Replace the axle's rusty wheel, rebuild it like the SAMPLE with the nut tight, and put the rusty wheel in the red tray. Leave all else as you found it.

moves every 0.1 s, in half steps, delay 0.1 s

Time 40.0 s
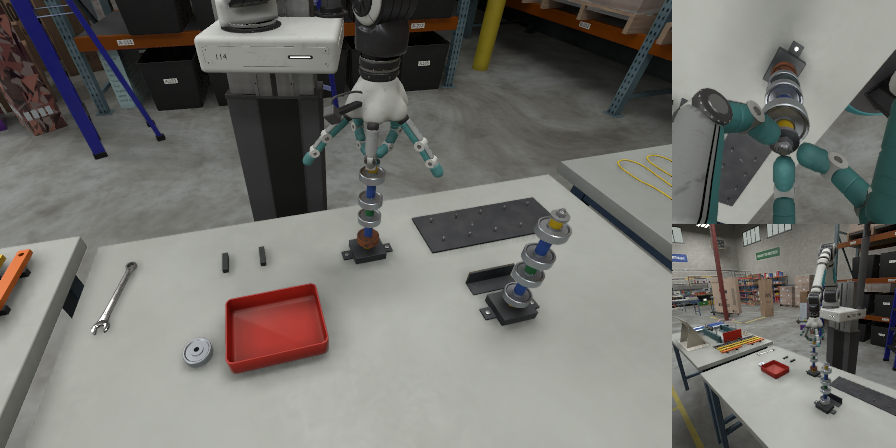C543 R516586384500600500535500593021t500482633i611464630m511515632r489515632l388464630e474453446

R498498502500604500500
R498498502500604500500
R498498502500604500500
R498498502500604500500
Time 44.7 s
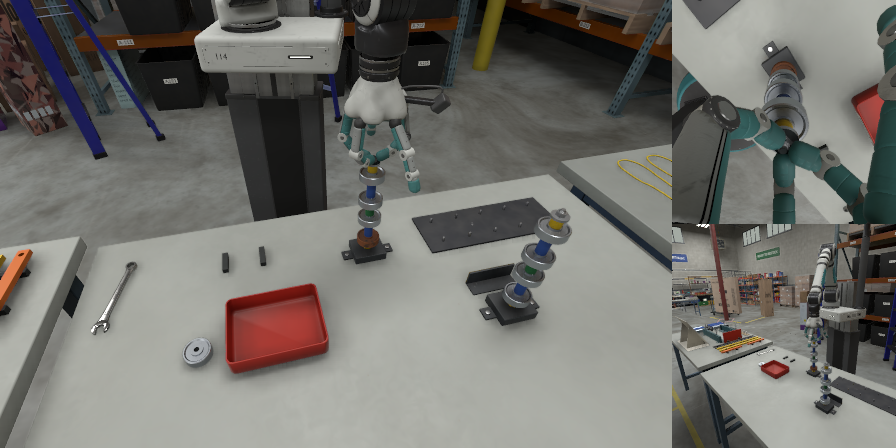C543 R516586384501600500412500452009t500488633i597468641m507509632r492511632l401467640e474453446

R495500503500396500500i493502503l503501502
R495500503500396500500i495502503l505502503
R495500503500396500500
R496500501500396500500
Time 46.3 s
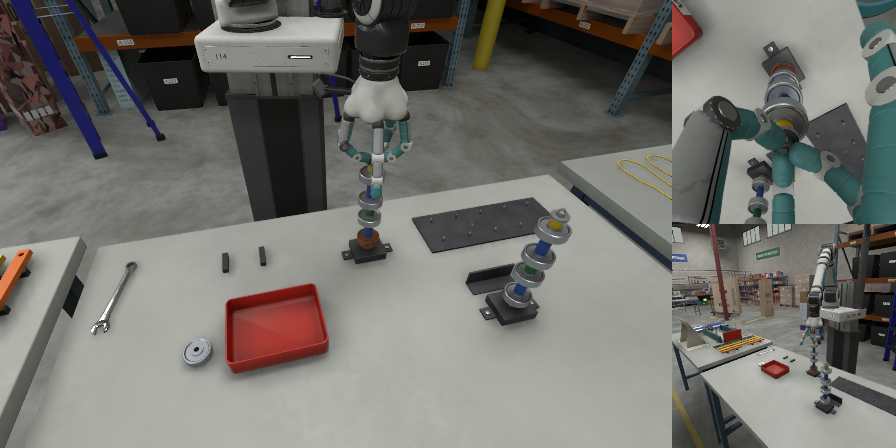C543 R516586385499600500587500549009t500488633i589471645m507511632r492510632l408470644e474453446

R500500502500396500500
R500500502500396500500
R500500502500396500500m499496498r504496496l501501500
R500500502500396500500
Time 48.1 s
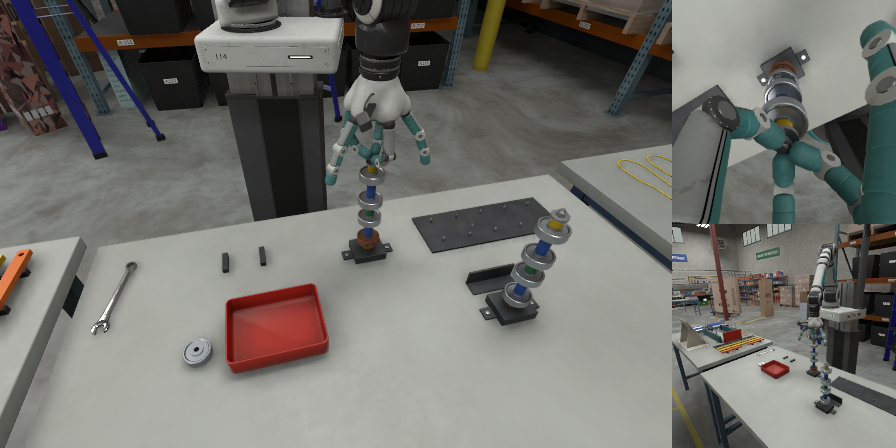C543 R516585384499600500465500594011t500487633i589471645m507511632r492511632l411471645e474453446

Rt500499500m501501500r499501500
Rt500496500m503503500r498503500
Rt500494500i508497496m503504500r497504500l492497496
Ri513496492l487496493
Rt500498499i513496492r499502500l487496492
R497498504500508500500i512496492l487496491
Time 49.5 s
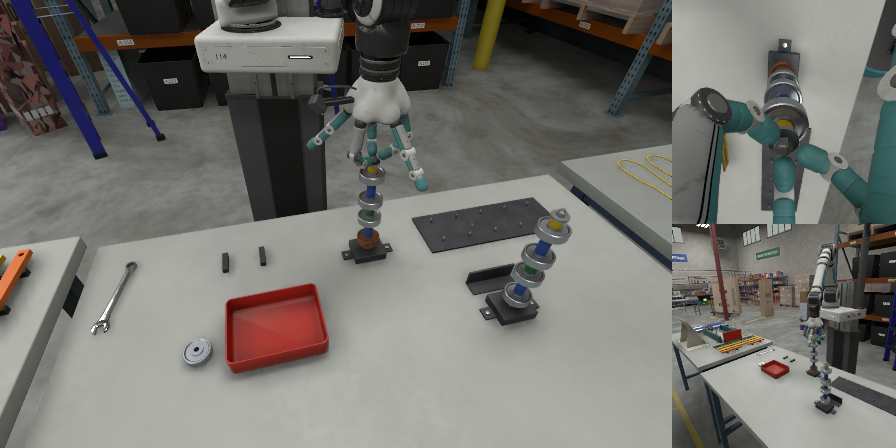C543 R516586384499600500573500569021t500481632i611464631m511515632r489515632l388463630e474453446

R498498502498604500500
R498498502498604500500i501500499
R500498502500604500500i501500499
R500498502500604500500i502499498
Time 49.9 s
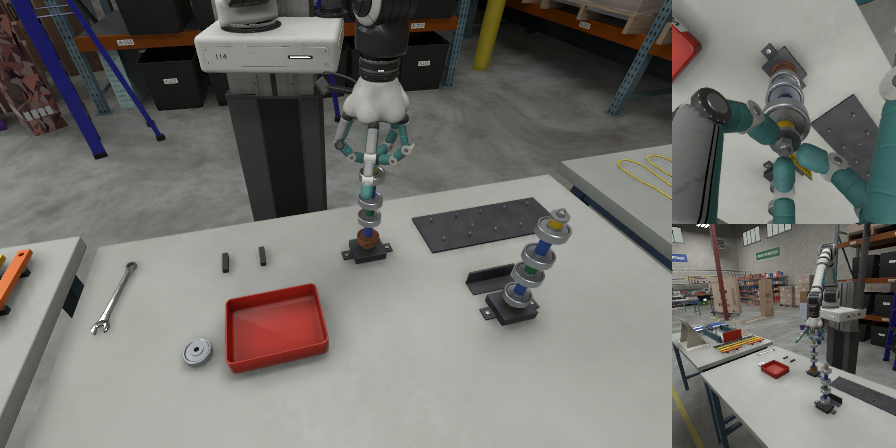C543 R516586384500600500600500497021t500481632i611464631m511515632r489515632l388463630e474453446

R498498502500604500500
R497496504500604498500i502499498
R497496504500604498500
R498498502500604500500
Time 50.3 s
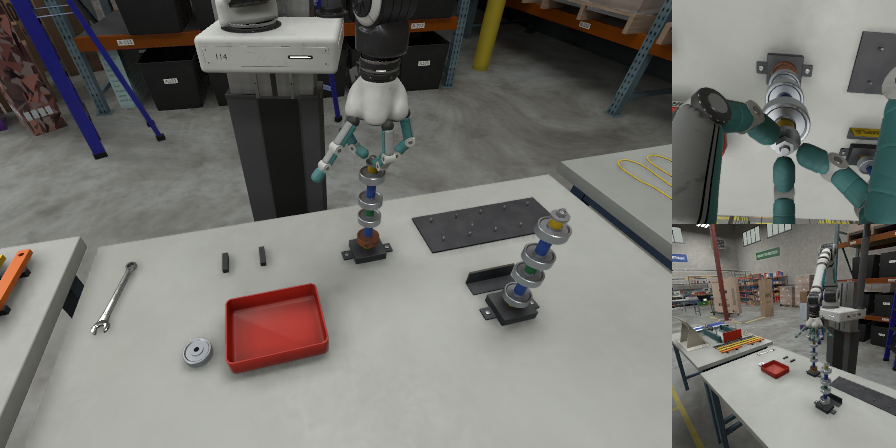C543 R516586384500600501568500427021t500481632i613463629m511515632r489515632l388463630e473453446

R498498502500604500500
R498498502500604500500
R498498502500604500500
R498498502500604500500
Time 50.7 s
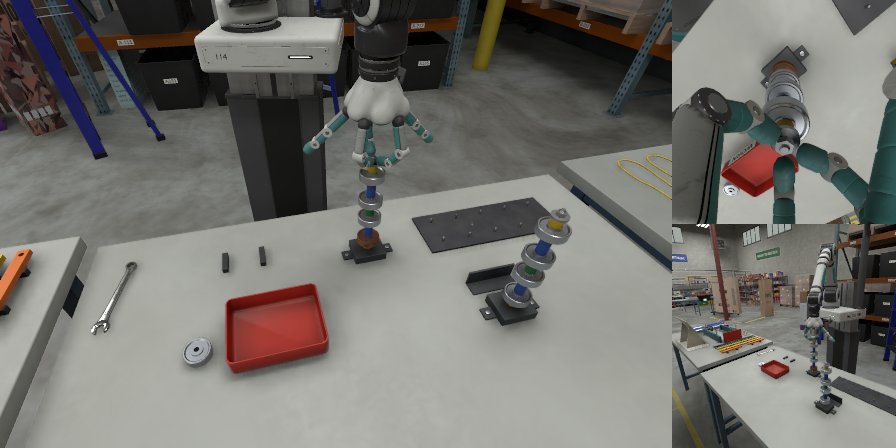C543 R516586384500600500496500400021t500481632i613463629m511515632r489515632l388463630e473453446

R498498502500604500500
R497498504500604500500
R497498504500604500500
R498498502498602500500
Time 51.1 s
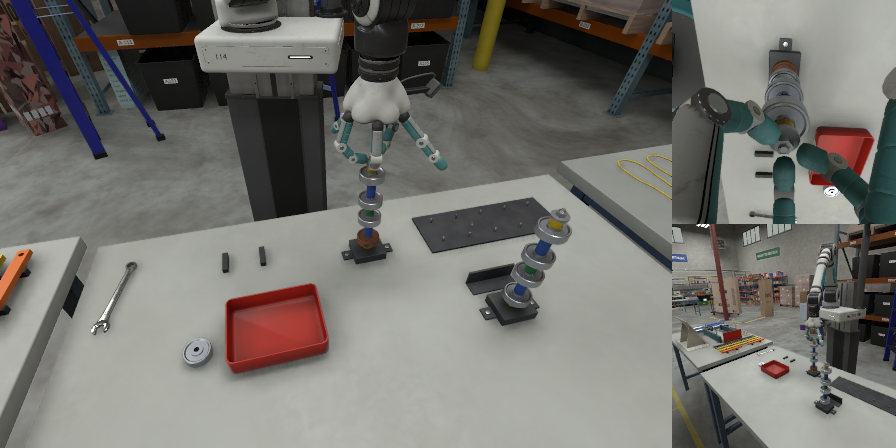C543 R516586384500600500426500433021t500481632i613463629m511515632r489515632l388463630e473453446

R498498502498602500500
R499498504500604500500
R500498502500604500500
R498498502500604500500
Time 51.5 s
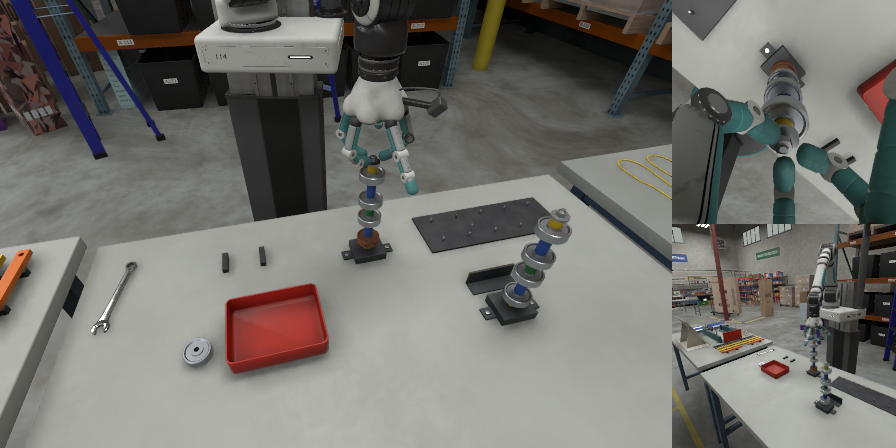C543 R516586384500600500400500504021t500481632i613463629m511515632r489515632l388463630e474453446

R498498502500604500500
R497498504500584500500
R497498504500544500500
hold
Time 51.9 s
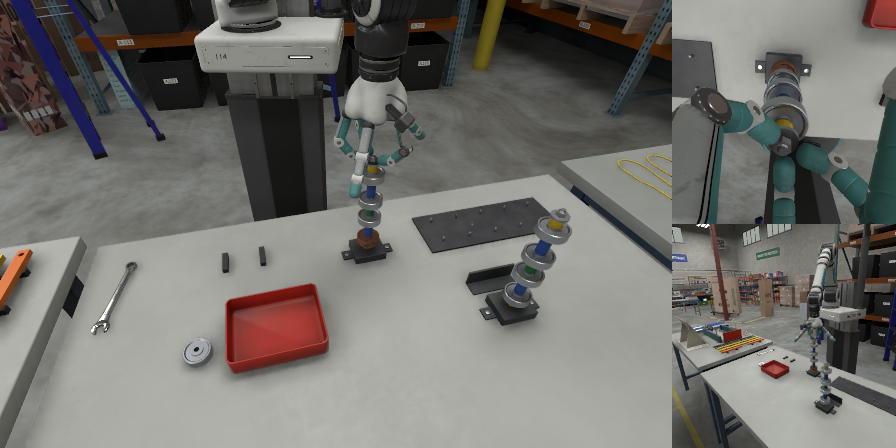C543 R516586384500600500424500565021t500481632i613463629m511515632r489515632l388463630e474453446

hold
Rt500501500m500499500r500499500
Rt500504500m497496500r502497500
R500498502
Rt500504500m497496500r503497500
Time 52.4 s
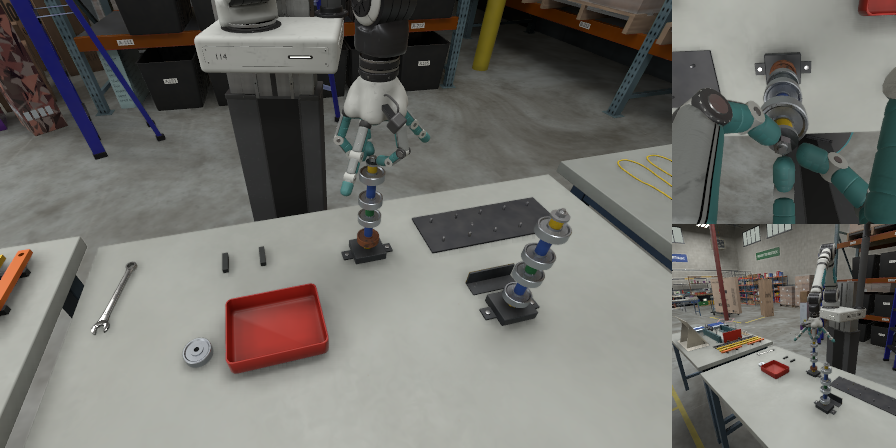C543 R516586384500600500425500567018t500483632i613463629m510513633r490514632l388463630e474453446

Rt500504500m497496500r503496500
Rt500504500m497496500
Rt500499500m500500499r503496500
R498498502t500501499m499498498r500499499
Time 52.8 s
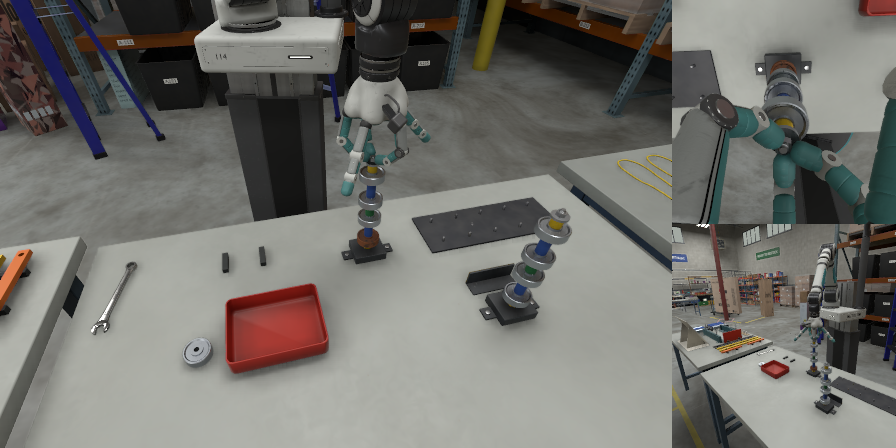C543 R516586384500600500425500567011t500486633i613463629m508511633r492511633l388463630e474453446

Rt500503497i498501502m498497496r501498497l502501501
Rt500505497i494502505l505502505
R498498502500496500500i493502506m498497498r502498498l506502505
R498498502500460500500t500503498i494502505l506502505
R498498502498420500500i494502505l506502505
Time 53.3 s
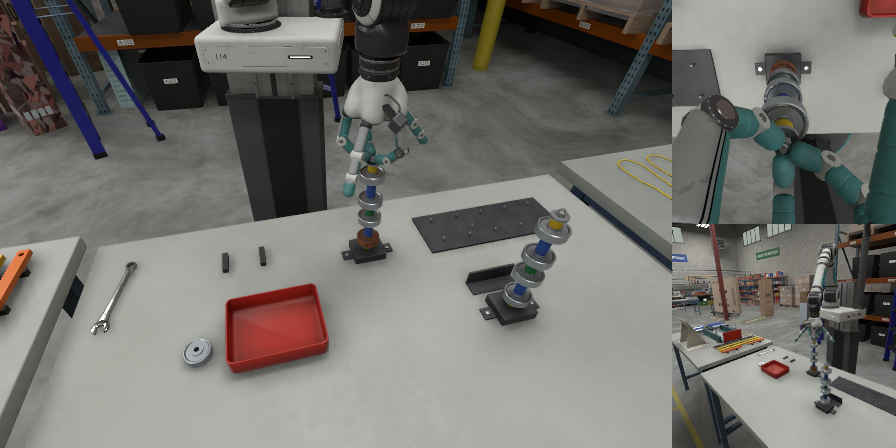C543 R516586384500600500418500557010t500487632i607465634m507510632r492510632l393465634e474453446

R498498502500400500500t500503498i494502505m498497498r503498498l506502505
R497498504500396500500i494502505r503497498l506502504
R497500504500396498500t500504497i494502504m497496497r503497497l506502504
R497500504500396500500i498501502
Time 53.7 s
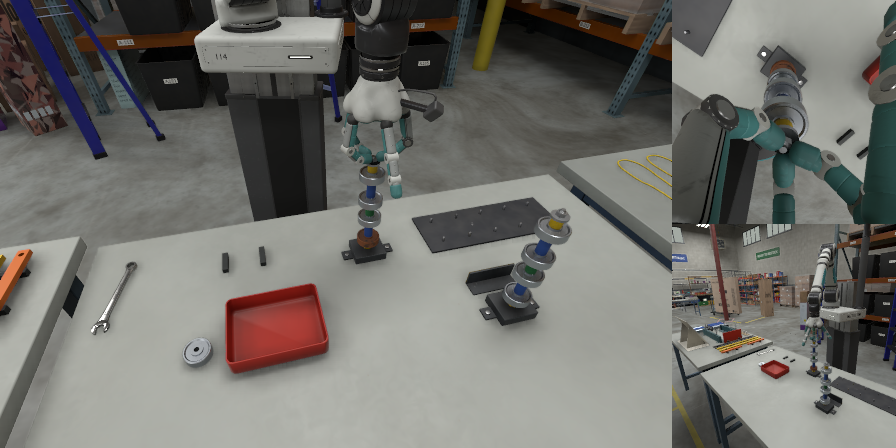C543 R516586384500600500401500484009t500487632i601467640m507510632r492510632l400468640e473453446

R497500504500396500500t500505497l505501503
R497500504500396500500i498501501m497497498l505501503
R497500504500396500500
R497500504500396500500
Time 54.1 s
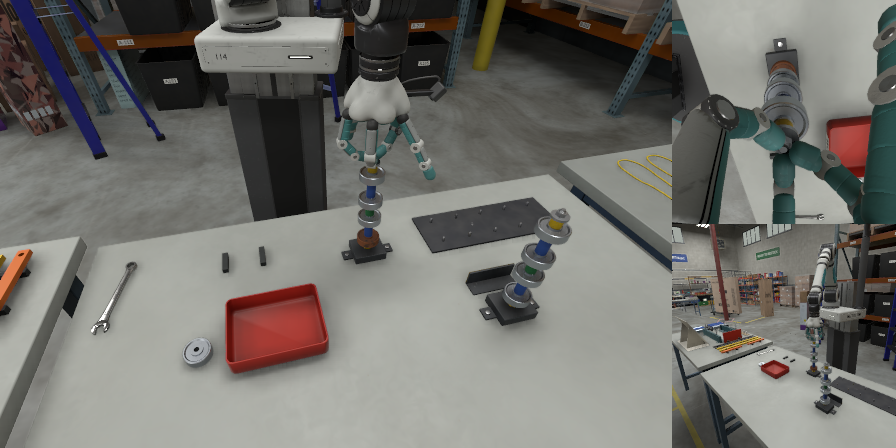C543 R516586384500600500442500418009t500488632i597468641m507510632r492510632l405469643e473453446

R497500504500396500500i497501502l502501501
R495500503500396500500
R495500503500396500500
R495500503500396500500m497496497l502501501
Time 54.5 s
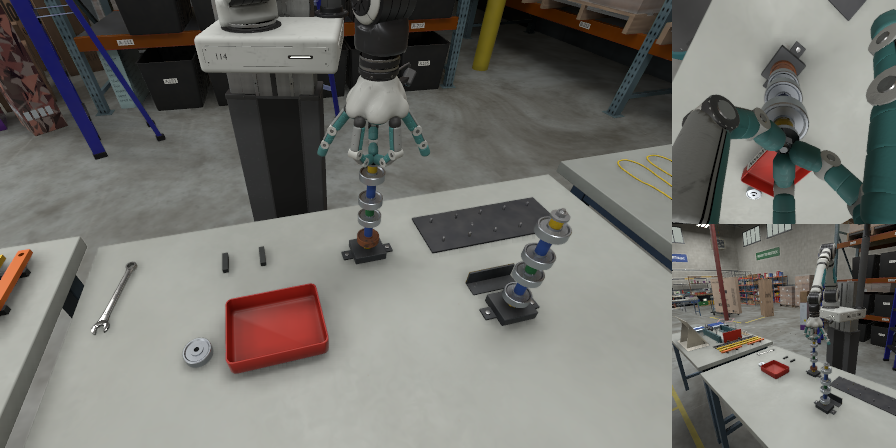C543 R516586384501600500517500401009t500488632i595469643m507510632r492511632l407470644e473453446

R496500501500396500500
R496500501500396500500
R496500501500396502500
R496500501500396502500
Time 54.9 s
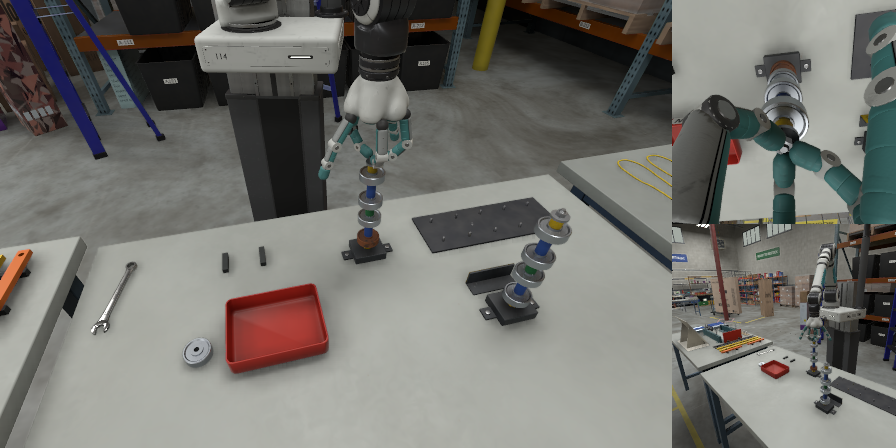C543 R516586384500600500582500443009t500488632i595469643m507510633r492511632l408470644e474453446

R498500502500396500500
R498500502500396500500
R496500501500396500500
R498500502500396500500
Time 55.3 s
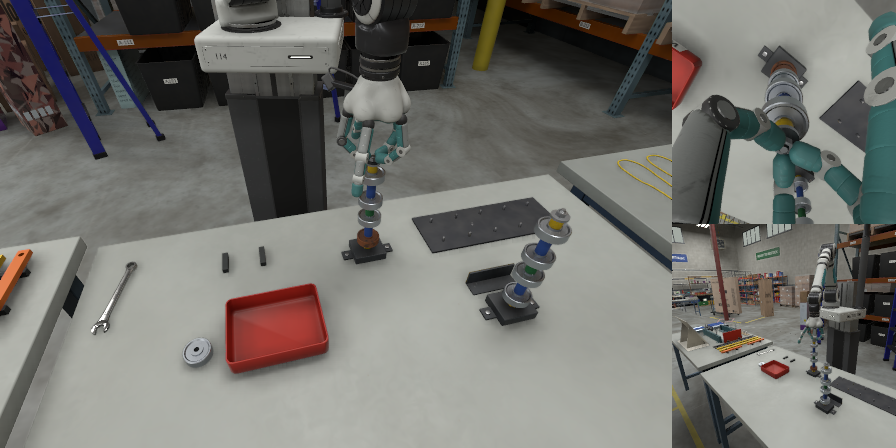C543 R516585384500600500598500518009t500488632i595469643m507510632r492511632l409470644e474453446

R498500502500396500500
R498500502500396500500
R498500502500396500500
R498500502500396500500
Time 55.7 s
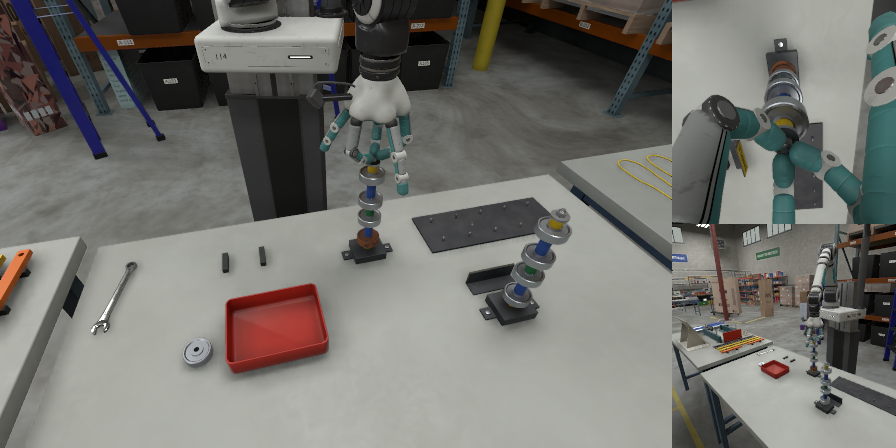C543 R516585384500600500557500582009t500488632i595469643m507510632r492511632l409470644e474453446

R498500502500396500500
R498500502500396500500
R498500502500396500500
R498500502500420500500
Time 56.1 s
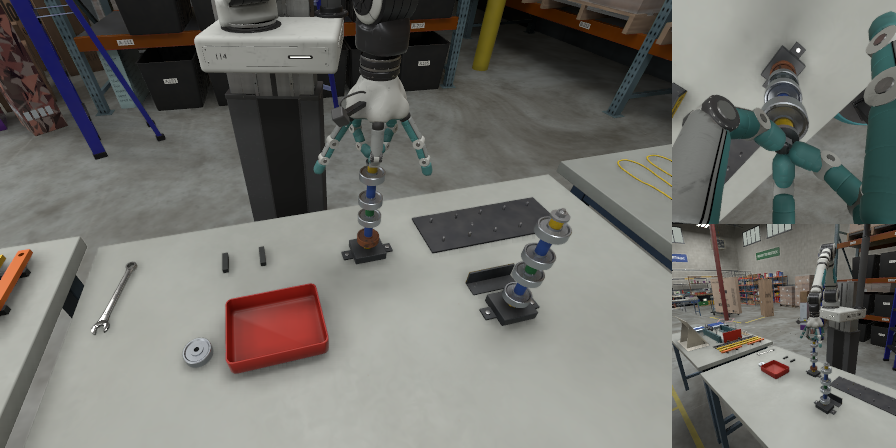C543 R516585384499600500482500598009t500488632i595469643m507510632r492511632l409470644e474453446

R498502502498462500500i501500499m497496497r504497498l501500500
hold
hold
R498498502500500500500i498500501r504497497l502500500
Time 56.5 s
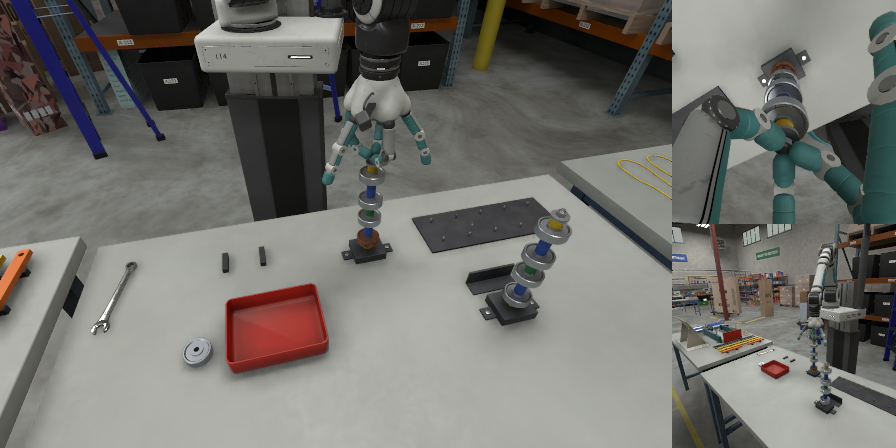C543 R516585384499600499465500594009t500488632i595469643m507510632r492511632l410471645e474453446

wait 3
Rt500504497m497497498r503498498
Rt500502499m499499499r501499499
Rt500499500m501500500r500501500
Rm501501500
Rt500499500r499501500
Rt500499500m501501500r499501500
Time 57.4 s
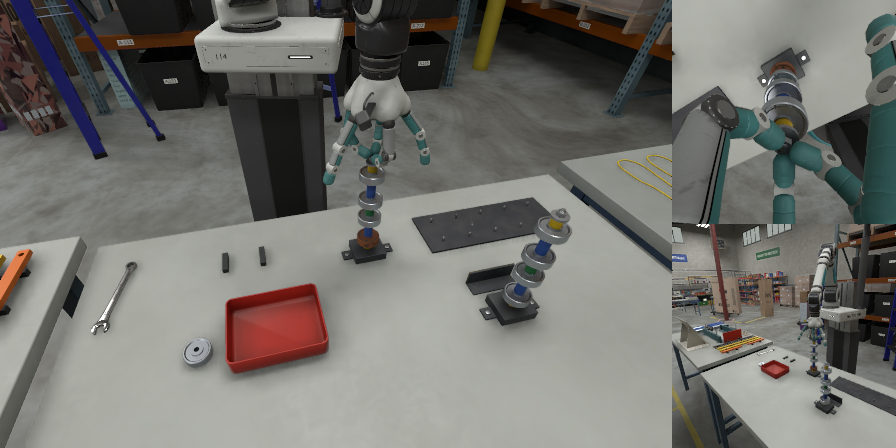C543 R516585384499600499465500594012t500487632i593470644m508511633r491512632l412471645e474453446

Rt500497500i503499498m502503500r498502500l497499499
Rt500495500m503504500r497504500
Rr498503500
Ri509497494r499501500l489497494
R498498502500502500500i513496491l484495490
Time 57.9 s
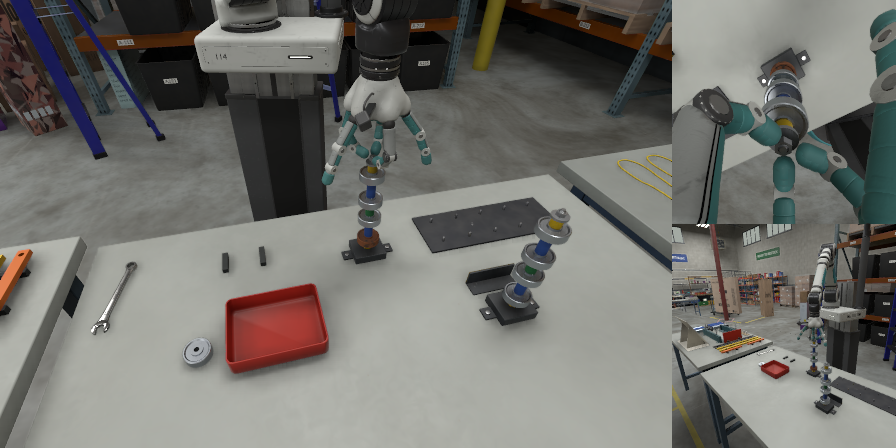C543 R516585384499600499465500594021t500482632i597468641m511515633r489515632l407469643e474453446

R498498502500536500500i513496491l484495490
R497500504500578498500i510497492l487496491
R499500504500598498500i506498495l492498494
R498498502500604500500i503499497l496499496
